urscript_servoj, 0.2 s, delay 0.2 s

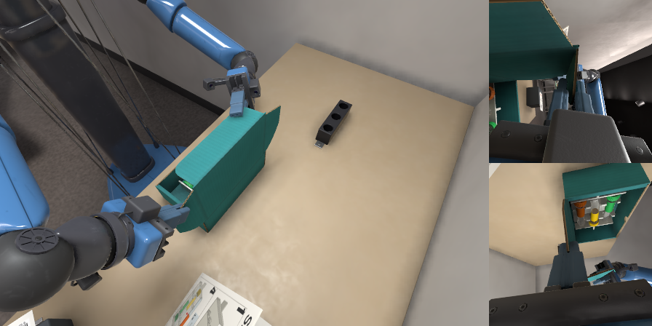R joints 10 29 62 41 -97 -97, 599 -155 200, 1 66 -75, -100 0 -1, 2. L joints 8 6 61 108 -71 -41, 551 82 217, 54 -83 15, -27 0 96, 12. Torso joints 832. Base. Camera 801 -211 617, -34 42 -84, 80 60 -3
servoj([0.1693, 0.5046, 1.0885, 0.7228, -1.6945, -1.6850]) # right
rq_move(250) # right
servoj([0.1423, 0.1065, 1.0733, 1.8893, -1.2375, -0.7106]) # left
rq_move(223) # left
set_torso([0.832])
set_base([0.000, 0.000, 0.0000])

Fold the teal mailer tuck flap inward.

servoj([0.1641, 0.5052, 1.0758, 0.7252, -1.6860, -1.6880]) # right
rq_move(254) # right
servoj([0.2275, -0.0145, 1.4538, 1.5468, -1.2076, -0.0600]) # left
rq_move(174) # left
